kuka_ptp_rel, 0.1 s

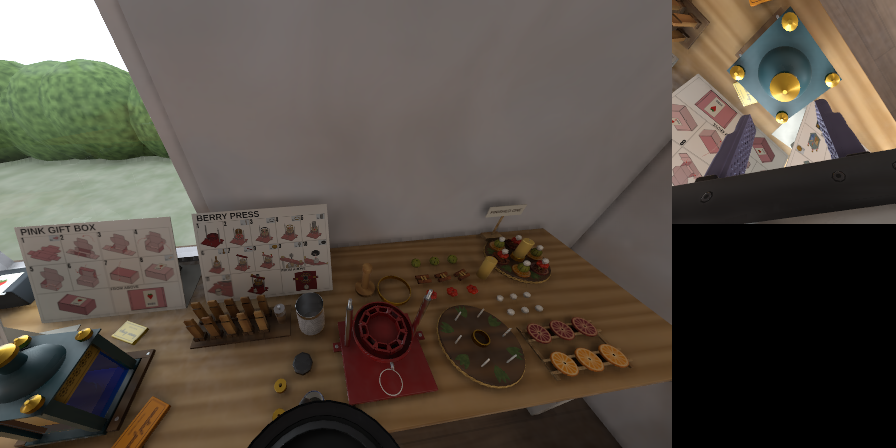R joints -101 108 81 65 77 105 150, 484 558 348, 1 0 -100, -89 46 -1, 60. Torso joints 673. Base. Head -7 39. Camera 255 -10 676, 77 -9 -63, -12 -99 0

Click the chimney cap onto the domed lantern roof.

END
